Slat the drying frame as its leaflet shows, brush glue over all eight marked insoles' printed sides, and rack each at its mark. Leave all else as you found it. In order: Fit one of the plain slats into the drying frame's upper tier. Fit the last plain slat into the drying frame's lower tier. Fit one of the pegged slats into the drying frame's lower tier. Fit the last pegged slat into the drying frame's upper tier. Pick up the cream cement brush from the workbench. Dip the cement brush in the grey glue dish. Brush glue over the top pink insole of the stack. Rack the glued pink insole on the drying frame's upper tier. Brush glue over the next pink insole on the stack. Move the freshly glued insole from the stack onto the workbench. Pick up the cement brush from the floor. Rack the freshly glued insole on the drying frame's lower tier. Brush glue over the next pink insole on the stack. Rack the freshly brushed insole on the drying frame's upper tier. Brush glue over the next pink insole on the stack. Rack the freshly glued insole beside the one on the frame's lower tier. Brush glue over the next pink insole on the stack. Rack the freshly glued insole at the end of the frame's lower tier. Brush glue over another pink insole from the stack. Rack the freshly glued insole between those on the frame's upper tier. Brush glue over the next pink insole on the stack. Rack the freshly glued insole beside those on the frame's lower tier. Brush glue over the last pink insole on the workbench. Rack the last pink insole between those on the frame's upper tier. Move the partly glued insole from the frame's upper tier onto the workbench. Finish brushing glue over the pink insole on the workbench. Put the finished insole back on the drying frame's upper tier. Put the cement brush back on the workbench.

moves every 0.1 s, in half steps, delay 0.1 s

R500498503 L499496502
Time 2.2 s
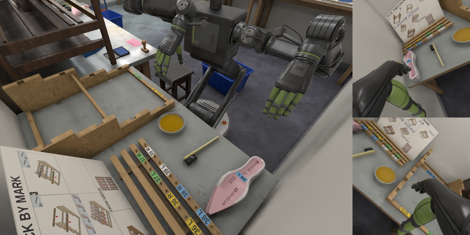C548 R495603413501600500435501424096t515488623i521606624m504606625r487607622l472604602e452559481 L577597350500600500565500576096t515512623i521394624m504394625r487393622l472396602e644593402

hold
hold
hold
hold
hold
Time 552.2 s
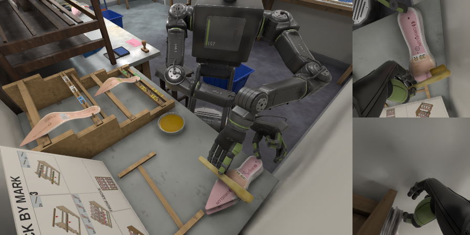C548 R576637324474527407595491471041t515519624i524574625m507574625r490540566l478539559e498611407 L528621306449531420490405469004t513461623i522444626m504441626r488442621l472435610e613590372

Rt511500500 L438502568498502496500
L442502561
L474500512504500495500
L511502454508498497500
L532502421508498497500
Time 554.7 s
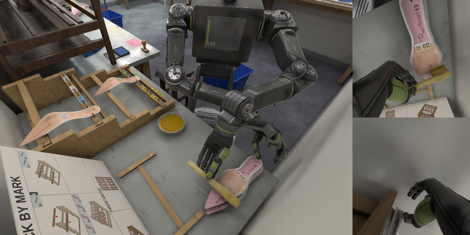C548 R576638324474527407595491470041t514519624i524574625m507574625r490540566l478539559e498611407 L519624306451537421486407466004t513461623i522444626m504441626r488441621l472435610e600589372

L447500557
L478506513497500500500
Rt509499501 L512510465495500503500
L530514438492500503500
L527516436492502503500
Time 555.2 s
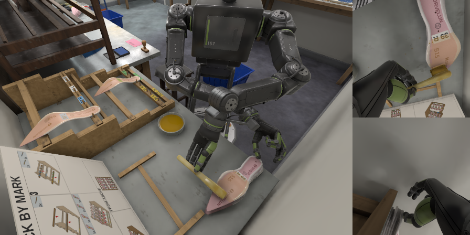C548 R576638324474527407595491471040t514519624i524574625m507574625r490540566l478539559e498611407 L515626305450533420487406470004t513461623i522444626m504441626r488441621l472435610e598590373

L502512473
L476504519499500502500
L463500542
L466500539
L488500511
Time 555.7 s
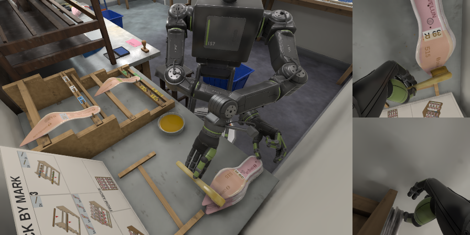C548 R576638324474527407595491470039t514520625i524574625m507574625r490540566l478539559e498611407 L510628307449530419487405472004t513461623i522445626m504441626r488441621l472435610e595591374

L514502478499500502500
L529500461
L529500464500500500500
L502502486
Rt510499500 L475506510498500499500
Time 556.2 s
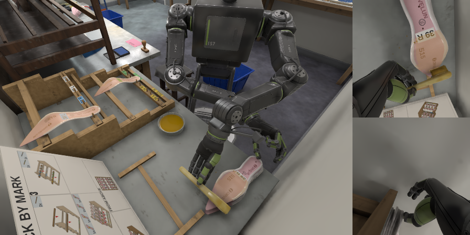C548 R576638324474527407595491470040t514519625i524574625m507574625r490540566l478539559e498611407 L514628300449530419487405472004t513461623i522445626m504441626r488441621l472435610e595591374

L473504516
L491500508500500500500
L500498503
hold
hold
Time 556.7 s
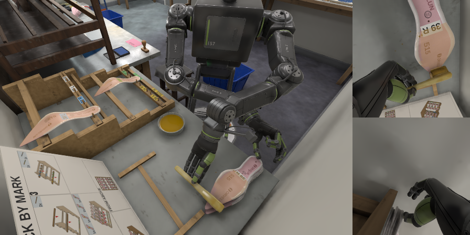C548 R576638324474527407595491470040t514519624i524574625m507574625r490540566l478539559e498611407 L511629301449530419487405473004t513462623i522445626m504441626r488441621l472435610e592591374

hold
hold
L502500501
hold
hold
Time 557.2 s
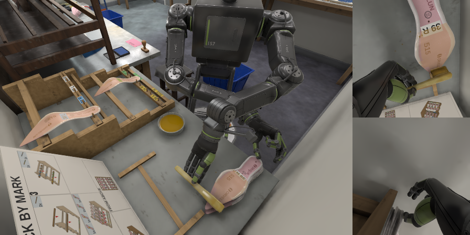C548 R576638324474527407595491470040t514519624i524574625m507574625r490540566l478539559e498611407 L511629301449530419487405473004t513462623i522445626m504441626r488441621l472435610e593591374

hold
L482504508500500500500
L468508512498500499500
L480506501m500501499
Rt510498500 L506500484
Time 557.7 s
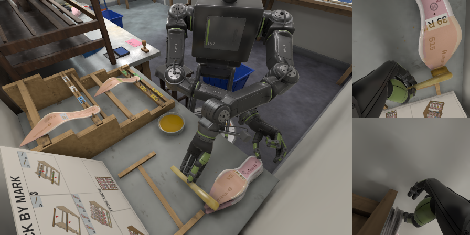C548 R576638324474527407595491470040t514520624i524574625m507574625r490540566l478539559e498611407 L507631302449530419486404474004t513462623i522445626m504441626r488441621l472435610e588591375

L518498476i499507498
L517500478m499501500
L502500494
L487500515m499502500
Rt510499500 L478500526
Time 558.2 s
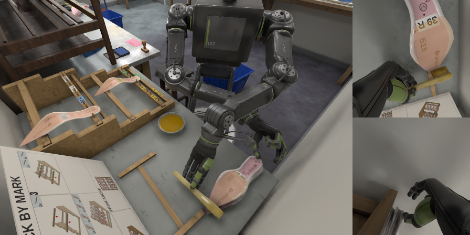C548 R576638324474527407595491471041t514519624i524574625m507574625r490540566l478539559e498611407 L509631299449529419486404474003t512462623i521445626m503441626r488441621l472435610e588591375

L479500521
L495500503
L510500485
L517498478500500500500
Rt510499501 L516494479
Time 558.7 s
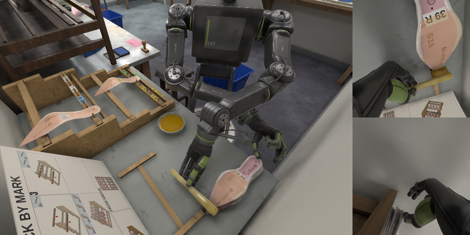C548 R576638324474527407595491471041t514519624i524574625m507574625r490540566l478539559e498611407 L508631299449530419486404474003t512462623i521445626m503442626r488441621l472435610e586591376

L504474493
L493454508
L499450513499492504500
L514456512496482507500m501499499r500503499
L525462511496474510500m502498499
